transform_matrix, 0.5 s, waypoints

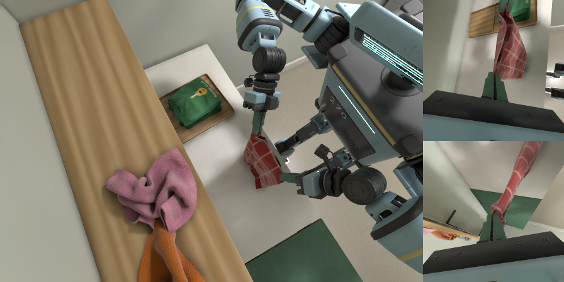R 418 -84 361, 39 63 -68, -87 0 -50, 2. L 414 81 359, 43 -47 -77, -87 0 -49, 2. Base. Camera 670 116 1044, -15 -31 -94, -91 42 0
right matrix: 0.313 -0.868 0.385 0.418 -0.779 -0.002 0.627 -0.084 -0.544 -0.496 -0.677 0.361; gripper: 0.002
left matrix: -0.231 -0.872 0.432 0.414 -0.881 -0.001 -0.473 0.081 0.412 -0.490 -0.768 0.359; gripper: 0.002
base: 0.000 0.000 0.000

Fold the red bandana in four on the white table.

right matrix: 0.314 -0.863 0.396 0.454 -0.781 0.003 0.624 -0.083 -0.540 -0.505 -0.673 0.342; gripper: 0.000
left matrix: -0.236 -0.867 0.439 0.451 -0.881 0.001 -0.473 0.081 0.409 -0.499 -0.764 0.341; gripper: 0.000
